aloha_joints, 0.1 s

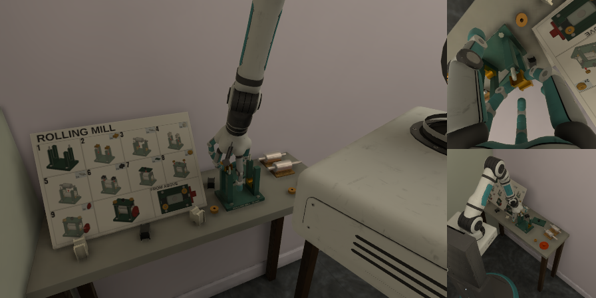R joints 4 45 119 40 -7 -29, 580 -52 950, 36 -10 -93, 89 -25 38, 109, tips 0 -93 145, 20 -6 147, 27 38 147, -28 39 146, -17 -8 147. Torso joints 870. Base. Camera 45 405 1364, 68 -57 -46, -64 -77 0
[0.063, 0.782, 2.073, 0.707, -0.120, -0.509, 0.69, 0.000, -0.093, 0.145, 0.020, -0.006, 0.147, 0.027, 0.038, 0.147, -0.028, 0.039, 0.146, -0.017, -0.008, 0.147, 0.870, 0.000, 0.000, 0.000]

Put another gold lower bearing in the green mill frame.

[0.061, 0.783, 2.082, 0.614, -0.142, -0.425, 0.69, 0.000, -0.093, 0.146, 0.008, -0.005, 0.142, 0.027, 0.038, 0.147, -0.027, 0.038, 0.146, -0.007, -0.006, 0.142, 0.870, 0.000, 0.000, 0.000]
